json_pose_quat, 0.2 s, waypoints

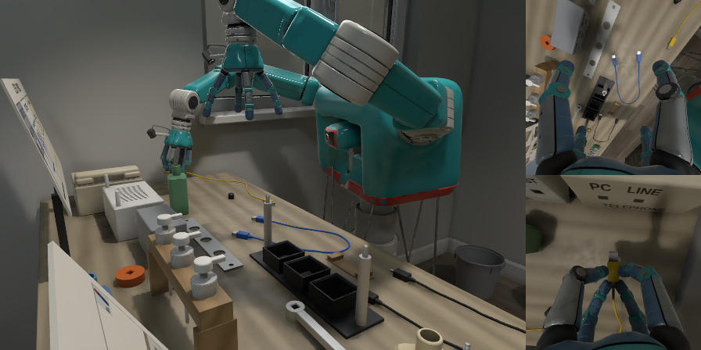R 600 -164 73, 20 9 -98, -35 -92 -15, 16, tips 0 -18 123, 18 0 123, 0 11 122, -12 0 122. L 440 218 285, 0 0 -100, 0 -100 0, 126, tips 0 73 123, 73 0 123, 0 -73 123, -73 0 123. Base. Camera 552 941 351, -20 -94 -27, -98 21 -1
{"right": {"position": [0.600, -0.164, 0.073], "rotation": [0.061, -0.976, 0.187, -0.088], "gripper": 0.016, "thumb": [0.000, -0.018, 0.123], "index": [0.018, 0.000, 0.123], "middle": [0.000, 0.011, 0.122], "ring": [-0.012, 0.000, 0.122]}, "left": {"position": [0.440, 0.218, 0.285], "rotation": [0.000, 1.000, -0.001, 0.000], "gripper": 0.126, "thumb": [0.000, 0.073, 0.123], "index": [0.073, 0.000, 0.123], "middle": [0.000, -0.073, 0.123], "ring": [-0.073, 0.000, 0.123]}, "base": [0.000, 0.000, 0.000]}

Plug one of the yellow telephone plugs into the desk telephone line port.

{"right": {"position": [0.633, -0.176, 0.053], "rotation": [0.055, -0.969, 0.221, -0.093], "gripper": 0.001, "thumb": [0.000, -0.010, 0.120], "index": [0.007, 0.000, 0.118], "middle": [0.000, 0.003, 0.118], "ring": [-0.004, 0.000, 0.118]}, "left": {"position": [0.441, 0.218, 0.285]}}
